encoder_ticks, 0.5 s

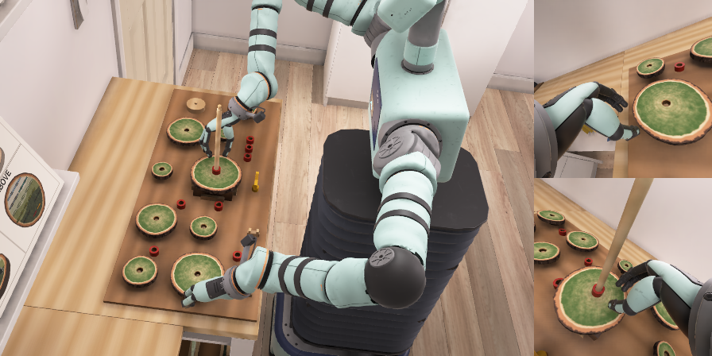R joints 103 43 -112 118 45 -53 144, 458 -6 92, -5 34 -94, 99 13 -1, 25, tips 13 21 105, 20 58 106, 5 59 105. L joints 48 100 -79 122 27 -34 127, 429 396 55, 15 -31 -94, -90 -43 0, 38, tips 13 -14 104, 17 -65 105, 3 -65 105. Torso joints 244. Base. Camera 347 1019 1083, -2 -69 -72, -99 -8 10
3224,2540,774,3386,2560,1443,3688,25,13,21,105,20,58,106,5,59,105,2598,3187,1145,3433,2361,1662,3499,38,13,-14,104,17,-65,105,3,-65,105,244,0,0,2048

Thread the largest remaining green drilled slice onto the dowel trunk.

3434,2696,750,3499,2727,1556,3568,38,13,14,105,20,64,106,5,64,105,2601,3191,1145,3436,2365,1663,3496,38,13,-13,105,18,-65,105,3,-65,105,242,0,0,2048
